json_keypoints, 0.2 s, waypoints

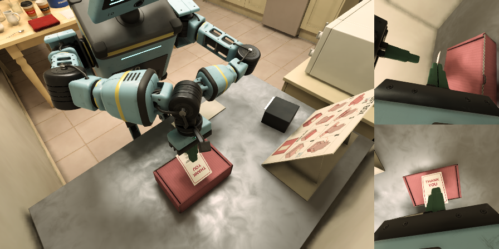R 636 -61 1011, 13 0 -99, 11 -99 2, 0. L 579 -47 966, 81 -51 -30, -37 -3 -93, 0. Base. Camera 913 -232 1555, -55 31 -77, 52 85 -3
{"right": {"points": [619.8, -60.0, 1130.3, 634.5, -50.6, 1011.2, 636.6, -70.5, 1011.6]}, "left": {"points": [481.7, 14.1, 1001.7, 574.8, -47.3, 956.2, 582.3, -46.6, 975.1]}, "base": [0.0, 0.0, 0.000]}

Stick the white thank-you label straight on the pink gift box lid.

{"right": {"points": [619.0, -61.1, 1131.0, 634.5, -51.4, 1012.0, 636.6, -71.3, 1012.3]}, "left": {"points": [482.7, 9.1, 1001.6, 575.3, -52.3, 955.0, 583.7, -51.5, 976.2]}, "base": [0.0, -0.1, 0.000]}
